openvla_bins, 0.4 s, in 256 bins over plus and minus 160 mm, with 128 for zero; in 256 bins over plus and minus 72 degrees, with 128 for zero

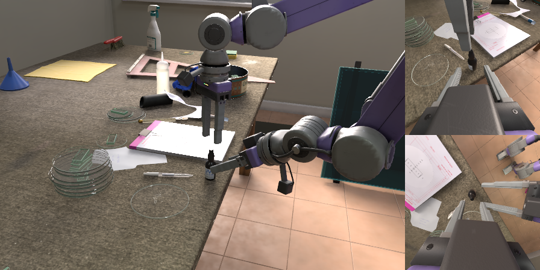R 22 0 832, -2 90 43, 57 37 -74, 36. L 53 70 833, -59 26 76, 71 -29 65, 55. Camera 481, 3 -90 -43

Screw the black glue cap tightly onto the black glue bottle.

128 109 119 128 128 128 255 140 122 112 128 128 128 254
